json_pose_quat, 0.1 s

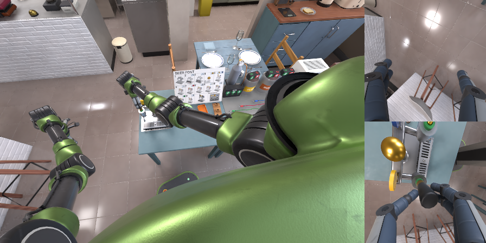R 690 6 1046, -27 2 -96, -96 6 27, 24, tips 0 -22 146, 12 19 147, -12 20 147. L 688 443 1044, 45 16 -88, -89 4 -45, 126, tips 0 75 145, 12 -74 147, -12 -74 147. Base. Head -27 63. Camera 93 -26 1816, 40 -20 -89, -45 -89 0
{"right": {"position": [0.690, 0.006, 1.046], "rotation": [0.093, 0.677, -0.723, -0.101], "gripper": 0.024, "thumb": [0.000, -0.022, 0.146], "index": [0.012, 0.019, 0.147], "middle": [-0.012, 0.020, 0.147]}, "left": {"position": [0.688, 0.443, 1.044], "rotation": [0.223, -0.685, 0.685, -0.104], "gripper": 0.126, "thumb": [0.000, 0.075, 0.145], "index": [0.012, -0.074, 0.147], "middle": [-0.012, -0.074, 0.147]}, "base": [0.000, 0.000, 0.000], "head": [-0.464, 1.100]}

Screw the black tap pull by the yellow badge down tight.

{"right": {"position": [0.689, 0.004, 1.044], "rotation": [0.067, 0.520, -0.843, -0.119], "gripper": 0.007, "thumb": [0.000, -0.007, 0.141], "index": [0.012, 0.008, 0.143], "middle": [-0.012, 0.011, 0.144]}, "left": {"position": [0.689, 0.443, 1.044]}, "head": [-0.467, 1.100]}
